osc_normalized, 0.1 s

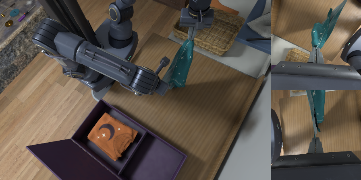R 492 -79 269, 2 41 -91, 100 -4 0, 2. L 504 145 345, 2 -4 -100, -91 -40 0, 2. Base. Camera 645 -331 944, -31 24 -92, 81 57 -13

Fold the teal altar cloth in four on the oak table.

[0.013, -0.018, 0.038, -0.063, -0.001, 0.005, 1.00, 0.003, -0.001, -0.021, 0.003, 0.003, -0.080, 0.95, 0.000, 0.000, 0.000]
